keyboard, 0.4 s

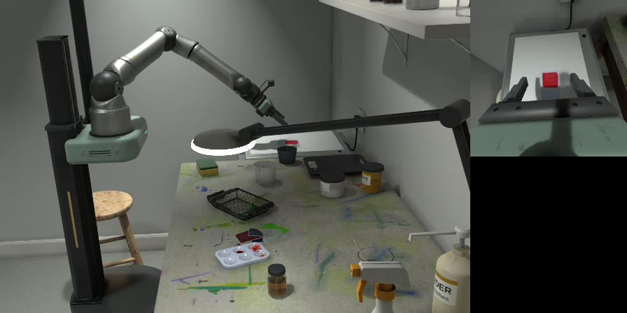R 171 618 2149, 73 69 3, 4 0 -100, 88. Base. Camera 698, -1 34 94, 100 4 0

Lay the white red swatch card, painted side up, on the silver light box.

> a14 r16 s1
